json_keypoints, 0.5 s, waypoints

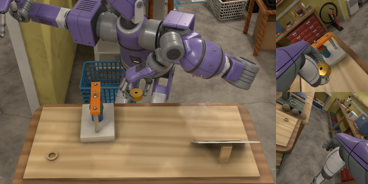R 318 -401 1153, 0 0 -100, 100 0 0, 96, tips 15 -12 123, 21 106 124, 4 106 125, -13 107 122. L 408 138 1055, 0 1 -100, -31 95 1, 35, tips 15 -24 124, 22 -74 125, 4 -75 125, -12 -70 122. Base. Camera 1241 433 1827, -71 -25 -66, -33 94 0
{"right": {"points": [317.8, -400.8, 1273.3, 259.8, -401.0, 1153.3, 375.8, -400.9, 1153.2], "thumb": [14.9, -12.0, 123.1], "index": [21.1, 105.6, 124.2], "middle": [3.9, 106.3, 125.3], "ring": [-12.5, 106.7, 121.6]}, "left": {"points": [408.4, 136.8, 1175.1, 399.5, 163.9, 1055.3, 416.8, 111.2, 1054.9], "thumb": [15.1, -23.9, 123.5], "index": [21.9, -73.9, 125.1], "middle": [4.0, -74.8, 124.9], "ring": [-12.4, -69.7, 121.6]}, "base": [0.0, 0.0, 0.000]}

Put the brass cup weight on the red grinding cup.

{"right": {"points": [317.5, -401.0, 1273.2, 259.5, -401.0, 1153.2, 375.5, -401.0, 1153.2]}, "left": {"points": [446.7, -1.9, 1226.1, 438.9, 17.1, 1106.1, 455.2, -20.5, 1106.1], "thumb": [19.1, -45.9, 117.5], "index": [19.9, -58.9, 122.1], "middle": [4.2, -68.1, 123.3]}, "base": [-0.1, 0.2, 0.000]}
